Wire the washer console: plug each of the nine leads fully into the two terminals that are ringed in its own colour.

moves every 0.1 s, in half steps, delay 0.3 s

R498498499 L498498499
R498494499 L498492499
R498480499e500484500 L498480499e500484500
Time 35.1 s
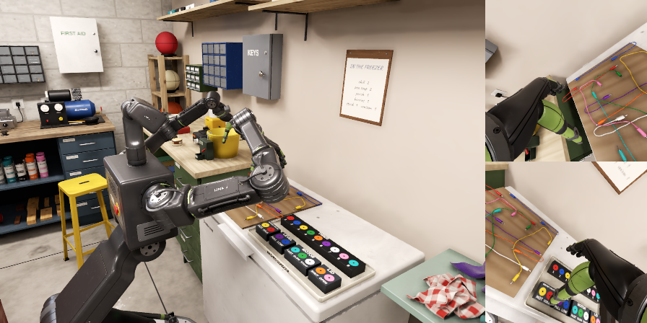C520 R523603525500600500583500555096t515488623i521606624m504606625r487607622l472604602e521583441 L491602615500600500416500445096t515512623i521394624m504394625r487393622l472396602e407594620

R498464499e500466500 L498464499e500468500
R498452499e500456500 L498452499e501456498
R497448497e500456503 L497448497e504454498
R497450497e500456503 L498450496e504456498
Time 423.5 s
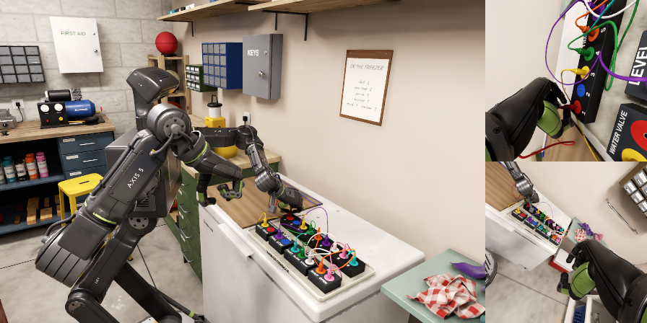C520 R492578402501600500586500551012t517528606i518566608m507543574r490540566l479539560e427585367 L551652526502587548400502501004t517467606i518439607m506456570r490459562l479460556e505588574

Lr500500502l500500501
Li500501500m499500500
L497498500m500500499r500501501
Ll501500501
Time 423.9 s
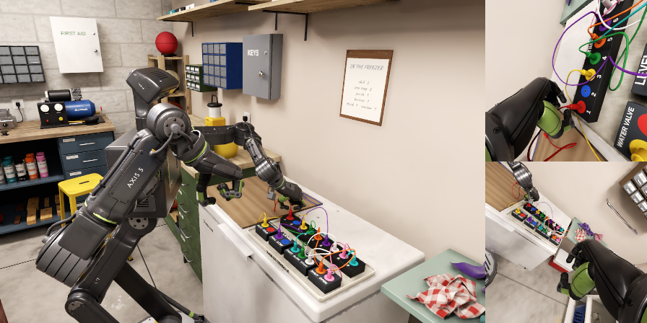C520 R492578402501600500586500551012t517528606i518566608m507543574r490540566l479539560e428586367 L551649527502593536400500505006t518468606i518438608m506457575r490459564l478460558e502587583

hold
Lt500495500i501505500
L496500502
L497500500i501505500l500501500
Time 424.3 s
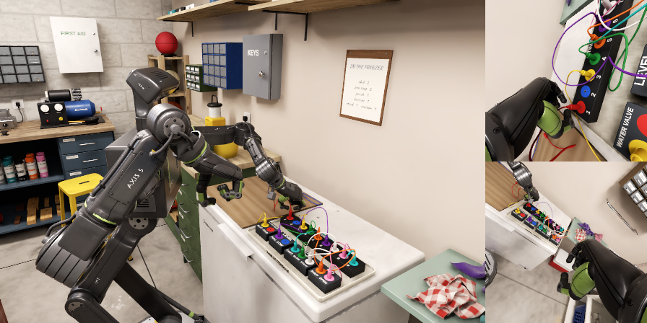C520 R492578402501600500586499551012t517528606i518566608m507543574r490540566l479539560e428586367 L551649526502593536400500505006t518468606i518438608m506457574r490460566l479460559e502587583

L497500500i500505500
L497500500t500499500i500505500
L499502502t500504500i501505500
L499504502t500502500i500501500
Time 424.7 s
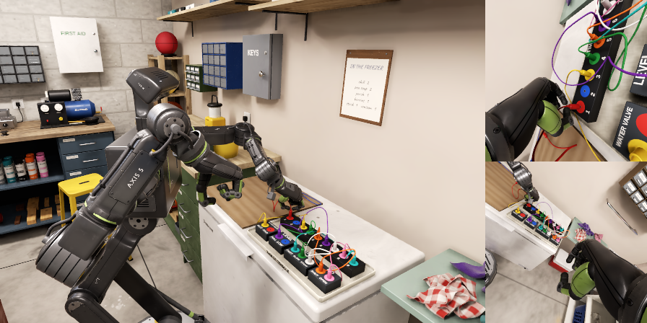C520 R492578402501600500586500551012t517528606i518566608m507543574r490540566l479539560e428586367 L551650526502593536400500505000t518464606i519443608m506457574r490460566l479461559e502587583

L497512503t501495498i501505497m500500499r500499499l500499499
L497520503m500500497r500500498l500499498
L497528503t500495499i500503499r500500497
L495534503t501496499m500500497r500500498l501500498
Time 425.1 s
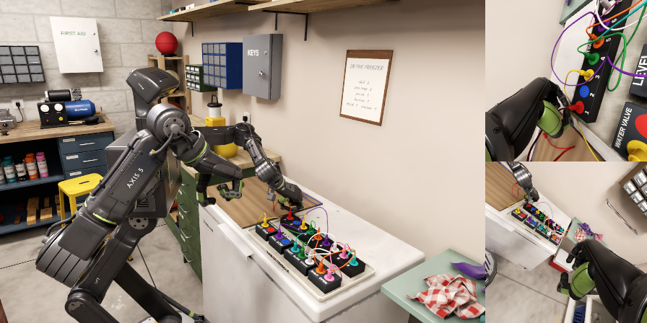C520 R492578402501600500586499551012t517528606i518566608m507543574r490540566l479539560e428586367 L551650526502593536400500505000t518466606i519448608m507457574r490460566l479461559e502588582

L495536506r500499498
L496534510
L496538510499500504500
L498540509498500506500t502495499i501506499m500500499l500500499
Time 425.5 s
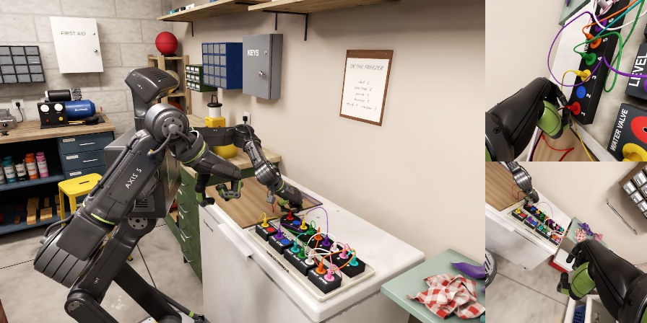C520 R492578402501600500586499551012t517528606i518566608m507543574r490540566l479539560e428586367 L551652525503593535400501505000t516465605i519446607m507456571r490460563l479460557e502590582

L496540510
L496540510500498506500t503494499i501507499m500500499r500500499
hold
Lt503492499i501509498m500500498r500499498l500499499
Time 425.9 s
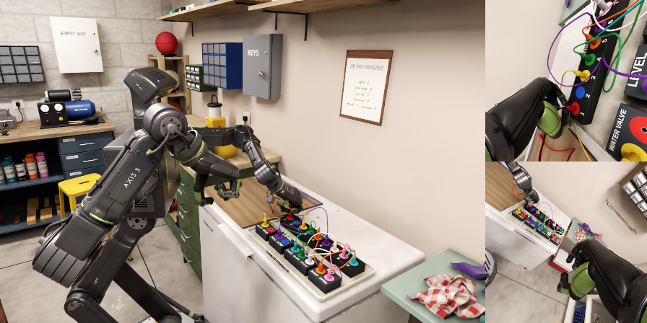C520 R491578402501600500586499551012t517528606i518566608m507543574r490540566l479539560e428585367 L551653525503594534400501505000t515464604i519446606m507456570r490459562l479460556e502590582

hold
Lt504491498i502510497l500499498
hold
R506498502500504500500 L496528510t504492498i501508498
R506498502502512501500 L498506511t504499501i497500501m500500503r500500502l501501502
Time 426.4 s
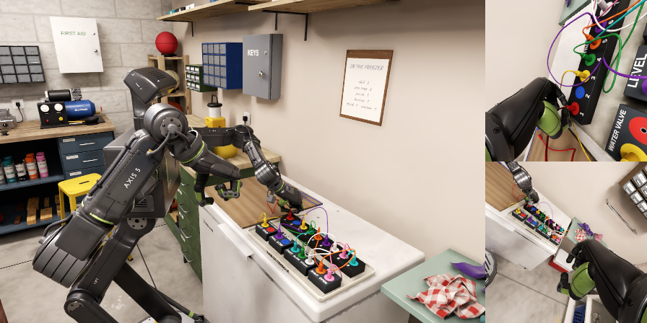C520 R491578402501600500586499551012t517528606i518566608m507543574r490540566l479539560e428585367 L551653525503594533400501505000t515464604i519445606m507456568r490458560l478459555e502591582

R505498504505520504500 L501488511t503506504i497487505m500500506r500499503l500502503
R503498503506528502500 L501478511t502510504i497484504m499500506r500499504l500501502
R497498503506532502500 L500468500i497483504m499500505r500500502l500500502
R493498502509532502500 L497460476t500504500i498492501m500500502r500500502l500500502
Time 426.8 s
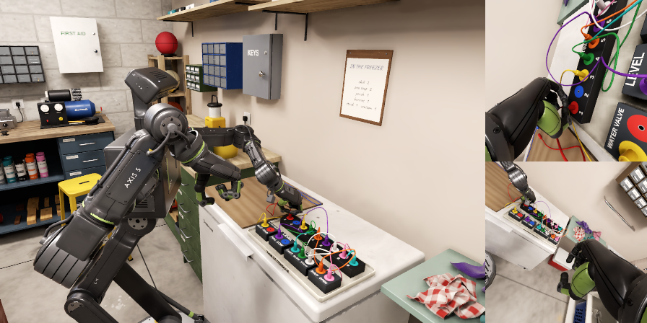C520 R492578402500600501589499545012t517528606i518566608m507543574r490540566l479539560e428586367 L550653525501594533400499505000t517463604i521450604m507456569r490458561l479460555e502590583

R494498498509530502500e494504500 L494444464500502500500i499498500r500501501e511470469
R497498497507528501500 L494422461497504500500l500500502e507458477
R499498502504522501500 L485410484494508500500i500501500r500501501e496456507
R499498504503516500500 L469412521492510501500i500501500l501500501e482460545
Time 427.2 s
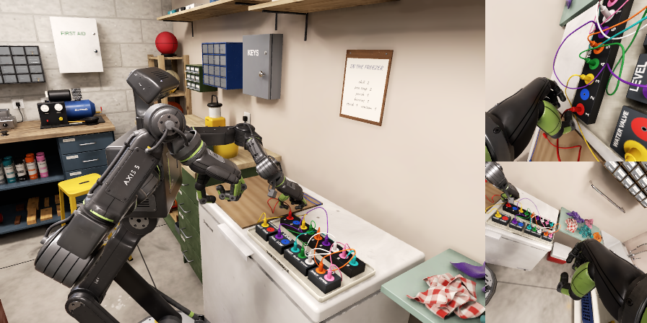C520 R492578402499600507597499524012t517528606i518566608m507543574r490540566l479539560e427586367 L551646522500594534400499505012t518472607i517433608m506457575r490458564l478461558e503588581

R496498507500510500500 L454424556492510501500r500501501e466462579
R496496505500504500500 L446438575490512502500
L443446578490512502500
R499498502 L443450578493510502500
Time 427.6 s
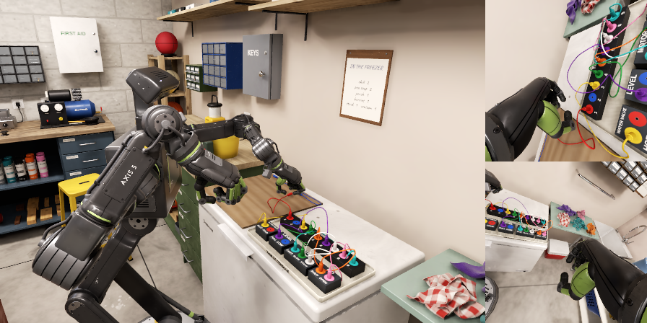C520 R493578402500599511600499508012t517528606i518566608m507543574r490540566l479539560e426586367 L546628521502595530401499511011t518472606i517434608m506457575r490459565l479461559e502578583

L445450576493510502500
L446450578492512503500
L445450579492512503500
L444450581493510502500
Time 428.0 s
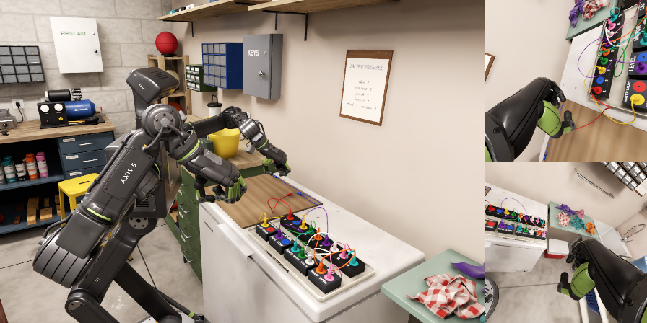C520 R492578402500599511600499508012t517528606i518566608m507543574r490540566l479539560e426587367 L534616538504597523402499519011t518472606i517434608m506457575r490460566l479461559e490574604

L444450581493510502500
L444450581493510505500
L445450579493510505500
L446450578492510503500
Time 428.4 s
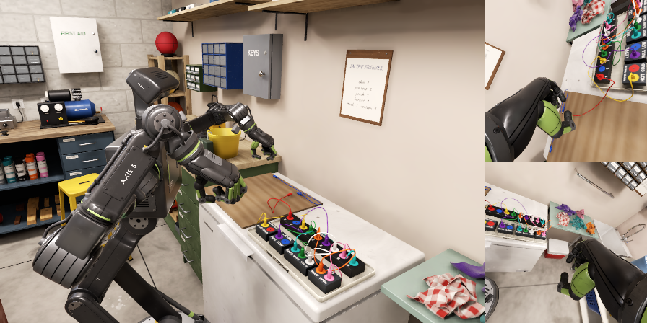C520 R492578402500599511600499508012t517528606i518566608m507543574r490540566l479539560e426587367 L523605555505598517404500528011t518472606i517434608m506457574r490460566l479461559e471574622

L448450579492512503500
L448450579493512505500
L448450579495510503500
L448450579493510505500
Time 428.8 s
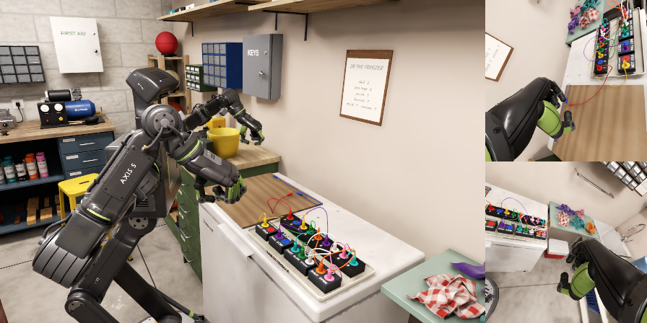C520 R492578402500599511600499508012t517528606i518566608m507543574r490540566l479539560e426587367 L511595572504599511407500535011t518472606i517434608m506457574r490460566l479461559e449577632

L449452575493510505500
L454458569495510503500
L463464555496508502500
L472472542497506503500
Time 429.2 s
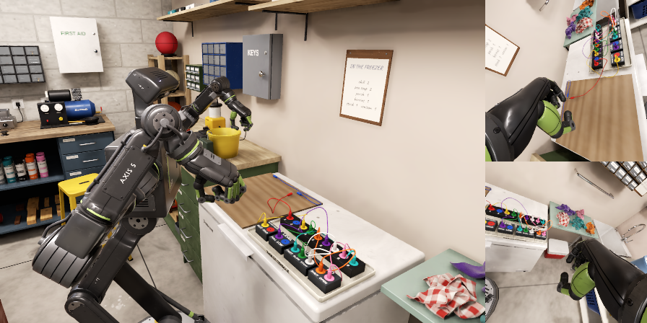C520 R492578402500599511600499508012t517528606i518566608m507543574r490540566l479539560e426587367 L499584589502600505410500543011t518472606i517434608m506457574r490460566l479461559e432581635

L484482528497504503500
L491490516
L495494509
hold
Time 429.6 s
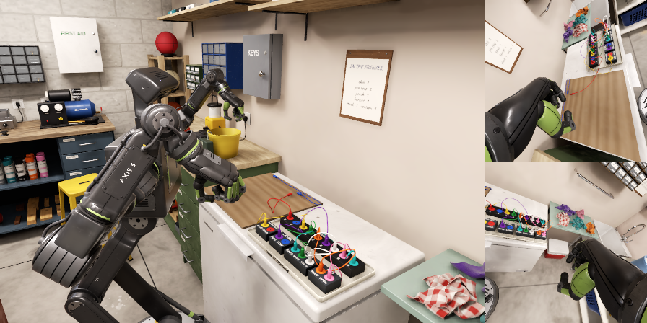C520 R492578402500599511600499508012t517528606i518566608m507543574r490540566l479539560e426587367 L491577600501600502412500548011t518472606i517434608m506457574r490460566l479461559e426583636

hold
hold
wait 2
L503500497
hold
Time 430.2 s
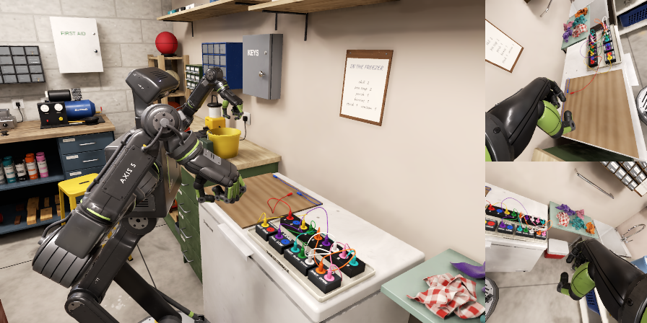C520 R492578402500599511600499508012t517528606i518566608m507543574r490540566l479539560e426587367 L490576602501600502413500549011t518472606i517434608m506457574r490460566l479461559e425583636

hold
hold
B499502503
B497509514
B495518528
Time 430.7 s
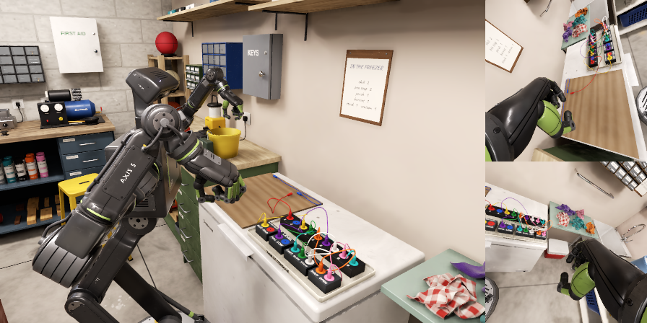C520 R492578402500599511600499508012t517528606i518566608m507543574r490540566l479539560e426587367 L490576601501600502413500549011t518472606i517434608m506457574r490460566l479461559e426583636

B492526542
B489534553
B486540563
B485543569
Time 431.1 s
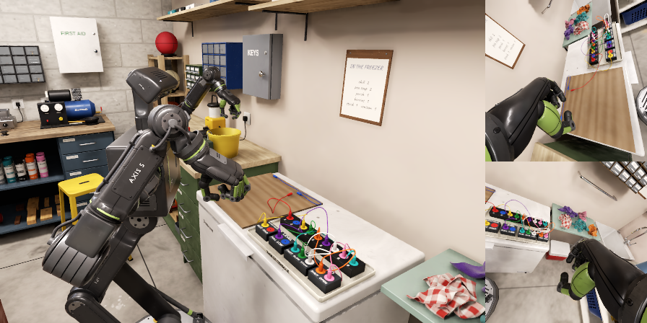C520 R495578407499599511599499512012t517528606i518566608m507543574r490540566l479539560e431587372 L485575606500600502411499545011t518472606i517434608m506457574r490460566l479461559e419583640

B484544572
B484544572
B485542568
L500498497 B487538561
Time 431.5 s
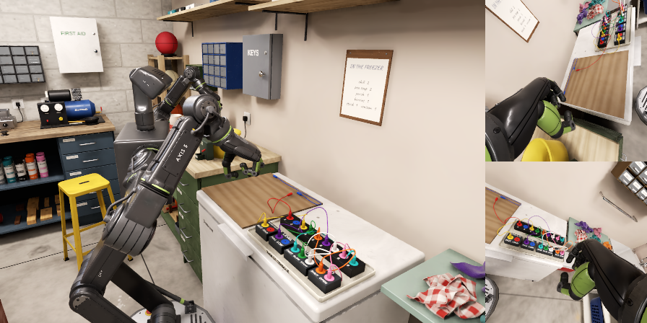C520 R505578442497599510595499530012t517528606i518566608m507543574r490540566l479539560e448586392 L458576635500600502404500528011t518472606i517434608m506457574r490460566l479461559e387583654

B489533552
B492525541
B495517527
B498508512
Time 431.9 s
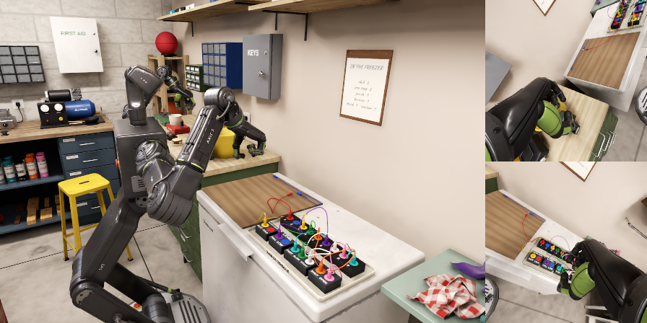C520 R507578479496599509587499549012t517528606i518566608m507543574r490540566l479539560e462587419 L422576659500600502400500507011t518472606i517434608m506457574r490460566l479461559e349583662

hold
hold
hold
hold
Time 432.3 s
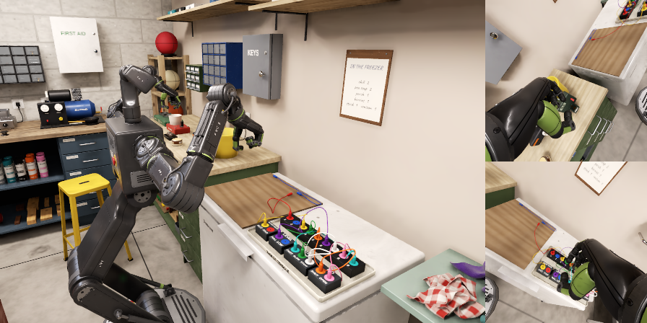C520 R506577495495599509583499556012t517528606i518566608m507543574r490540566l479539560e466587431 L405576666500600502400500498011t518472606i517434608m506457574r490460566l479461559e332583664

hold
hold
hold
hold
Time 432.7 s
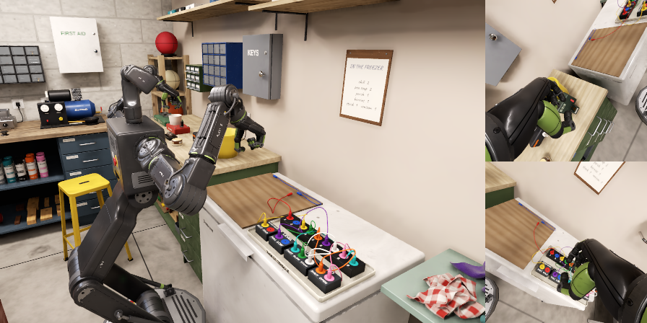C520 R507578494495599509583499556012t517528606i518566608m507543574r490540566l479539560e467587431 L406576665500600502400500499011t518472606i517434608m506457574r490460566l479461559e332583663

R508520512502508501500
R515540526504516501500
R521562540506524502500
R525574551506530502500
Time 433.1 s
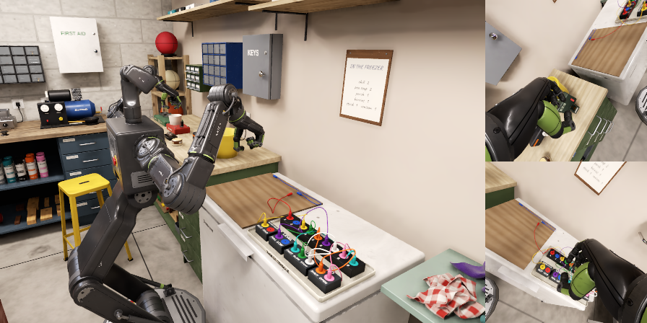C520 R506578494495599509583499556012t517528606i518566608m507543574r490540566l479539560e467587431 L406576666500600502400500499011t518472606i517434608m506457574r490460566l479461559e332583663

R528582556506534502500
R528582556507534501500
R530582555509534502500
R530582555509534502500
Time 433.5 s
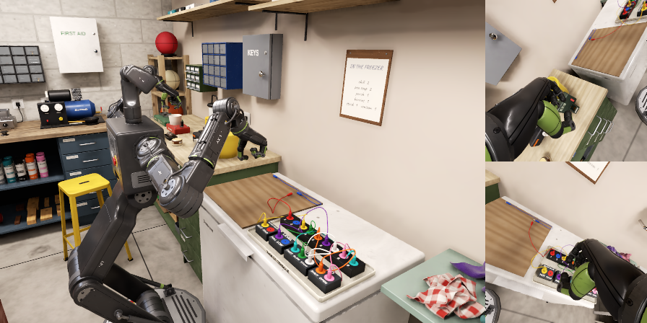C520 R511590502495599513591499541012t517528606i518566608m507543574r490540566l479539560e465588430 L406576666500600502400500499011t518472606i517434608m506457574r490460566l479461559e332583663

R528582553507534501500
R527582555507534501500
R528580556508534499500
R530578560507534498500
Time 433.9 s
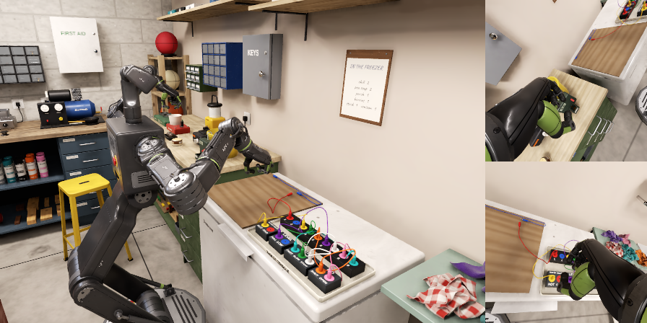C520 R517609515497598520599500517012t517528606i518566608m507543574r490540566l479539560e469586432 L406576666500600502400500499011t518472606i517434608m506457574r490460566l479461559e332583664

R533568566507534498500e579488576
R537558574508536499500e583486590
R540546579508536497500
R542540583508534497500
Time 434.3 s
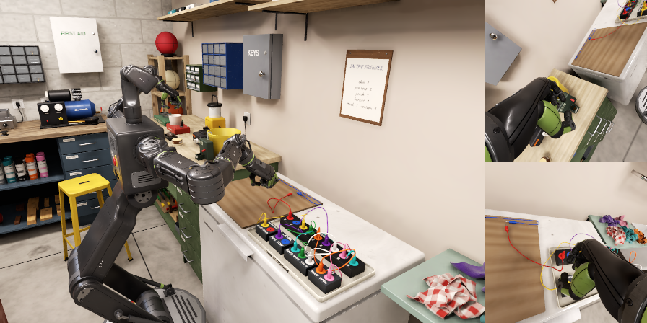C520 R524626528502597525600500492012t517528606i518566608m507543574r490540566l479539560e482584442 L406576666500600502400500499011t518472606i517434608m506457574r490460566l479461559e332583663

R543534585508534497500
R542534583507534495500e550514617
R542534583507534495500e537514619
R542534583507534495500e526520623
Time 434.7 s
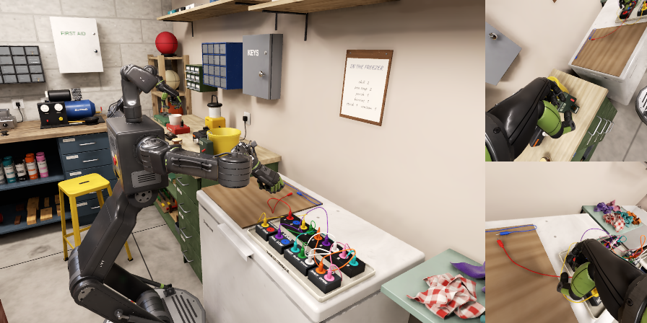C520 R533638545511595529594500466012t517528606i518566608m507543574r490540566l479539560e499583463 L406576666500600502400500499011t518472606i517434608m506457574r490460566l479461559e332583663

R539534584507534495500e516530619
R540534585507532495500e505534620
R541542581505528494500e494538617
R538546575505524494500e485534609
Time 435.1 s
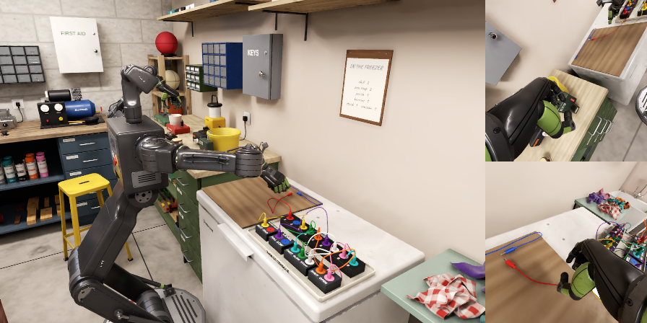C520 R543646564521593530582500443012t517528606i518566608m507543574r490540566l479539560e508586489 L406576666500600502400500499011t518472606i517434608m506457574r490460566l479461559e332583663

R531546559503516497500
R524536542
R515526526501502498500
R508516512
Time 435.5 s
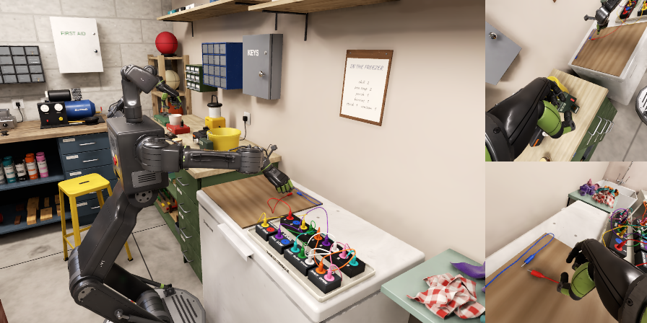C520 R552655583530591528568500427012t517528606i518566608m507543574r490540566l479539560e507594515 L406576666500600502400500499011t518472606i517434608m506457574r490460566l479461559e332583663

R505506504
hold
hold
hold
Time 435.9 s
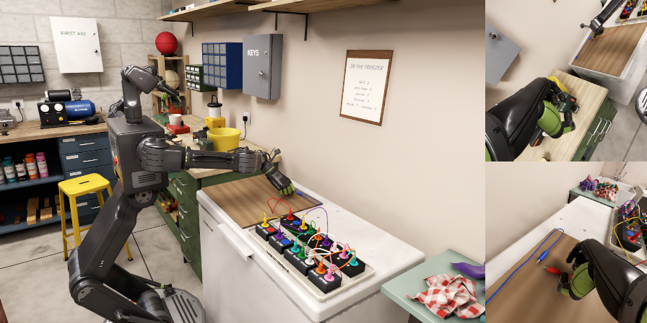C520 R556662590532591527565500424012t517528606i518566608m507543574r490540566l479539560e504599525 L406576666500600502400500499011t518472606i517434608m506457574r490460566l479461559e333583664

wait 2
R498496496
hold
R500496497
hold
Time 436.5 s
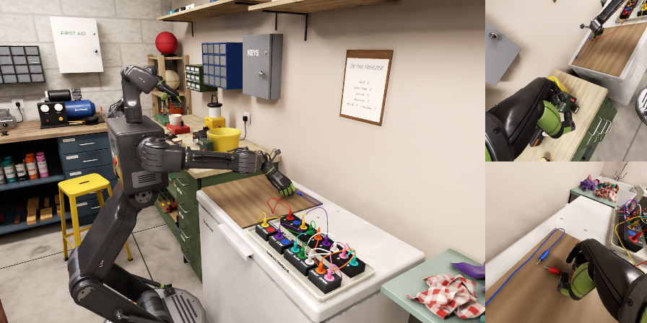C520 R556662590532591527565500424012t517528606i518566608m507543574r490540566l479539560e503599525 L406576666500600502400500499011t518472606i517434608m506457574r490460566l479461559e332583664

hold
R503502503502498501500
R506508508502496501500
R509512511500494500500
R511514512
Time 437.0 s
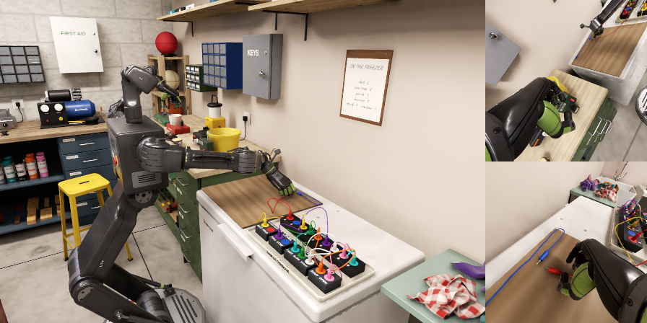C520 R556662590532591527565500424012t517528606i518566608m507543574r490540566l479539560e504599525 L406576666500600502400500499011t518472606i517434608m506457574r490460566l479461559e332583664

R508516509501496498500
R503516503
R500514497
R500508497
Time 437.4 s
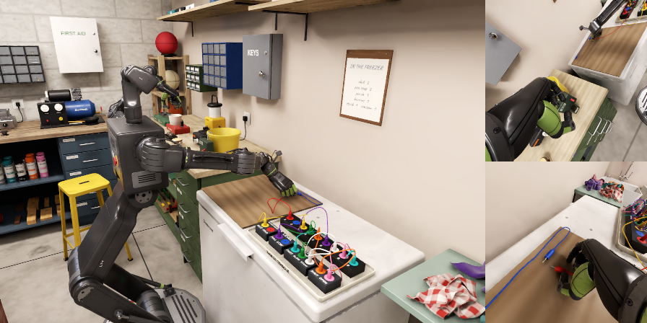C520 R558665593531591528568500426012t517528606i518566608m507543574r490540566l479539560e502601528 L406576666500600502400500499011t518472606i517434608m506457574r490460566l479461559e332583664

hold
Rt500500501
hold
hold
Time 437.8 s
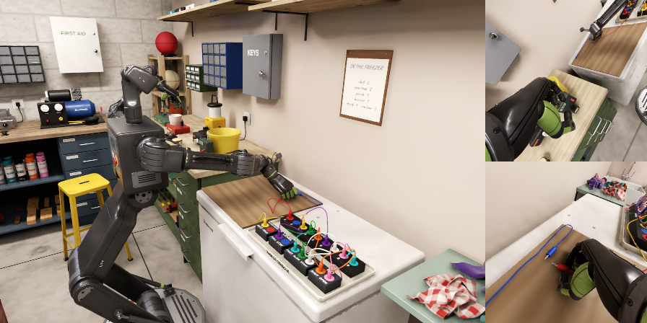C520 R558668594531591529568500427012t517528606i518566608m507543574r490540566l479539560e502603529 L406576666500600502400500499011t518472606i517434608m506457574r490460566l479461559e332583664

R498498499t500504500i500495500
hold
R498496499t500504500i500495500
Ri501495500
Rt500502500i501495500
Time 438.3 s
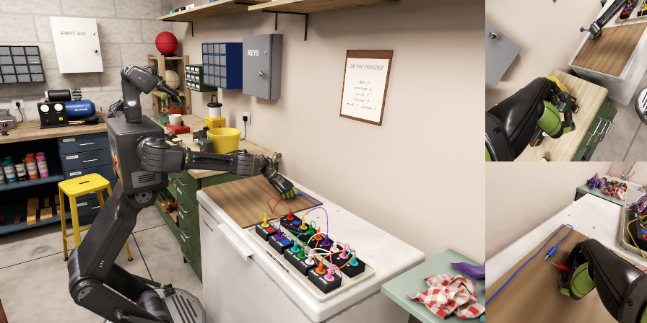C520 R558668594531591529568500427010t518529606i518565608m507543574r490540566l479539560e502603529 L406576666500600502400500499011t518472606i517434608m506457574r490460566l479461559e333583664

Rt500502500i501495500
Rt500503500i500495500
Rt500501499i500498499m500500499
Rt501504498i501496497m500500497r500500497l500500498
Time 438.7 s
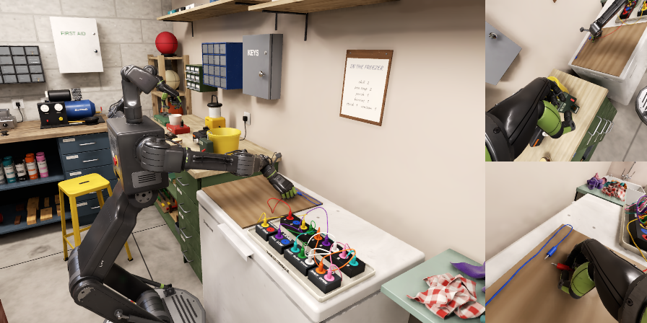C520 R558668594531591529568500427003t518533606i519558608m507543574r490540566l479539560e502603529 L406576666500600502400500499011t518472606i517434608m506457574r490460566l479461559e333583664

Rt501506496i502494495
Ri501494496m500500497r500500497l501500497
R500492497t501508497i501493497m500500497r500500497
R498472493499498502500m500500497r500500497l501501497
